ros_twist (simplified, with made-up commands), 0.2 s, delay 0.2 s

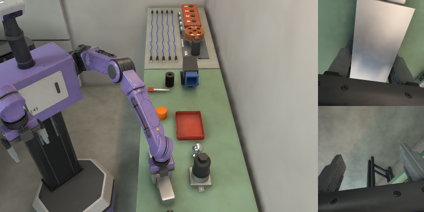R 386 -176 306, 0 0 -100, 0 100 0, 94. L 639 175 16, 0 1 -100, 52 85 1, 55. Base. Camera 1095 -284 1044, -52 51 -69, 71 71 -1

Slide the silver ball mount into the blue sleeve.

right_twist: {linear: {x: 0.000, y: 0.000, z: 0.000}, angular: {x: 0.00, y: 0.00, z: 0.00}}
right_gripper: {position: 0.094}
left_twist: {linear: {x: -0.009, y: 0.005, z: 0.045}, angular: {x: 0.00, y: -0.01, z: 0.04}}
left_gripper: {position: 0.044}
cmd_vel: {linear: {x: 0.000, y: 0.000}, angular: {z: 0.00}}
